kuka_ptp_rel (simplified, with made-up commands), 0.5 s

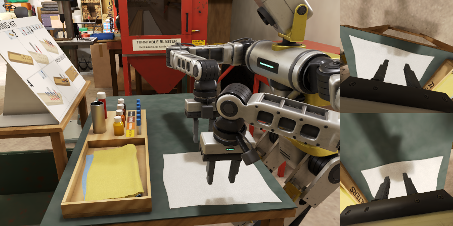R joints 90 6 -88 99 -92 88 13, 357 75 63, 4 8 -100, -99 15 -2, 35. L joints 71 69 -66 114 -86 92 -55, 391 276 62, -1 -17 -99, 99 -16 2, 43. Torso joints 305. Base. Camera 649 778 453, -24 -90 -37, -96 26 -1

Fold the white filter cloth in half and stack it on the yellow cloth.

R: PTP_REL {A1 -2.09, A2 -0.59, A3 -1.64, A4 0.46, A5 -1.13, A6 -1.37, A7 1.12}
L: PTP_REL {A1 -0.31, A2 1.44, A3 -3.38, A4 1.30, A5 -0.67, A6 -2.61, A7 0.20}
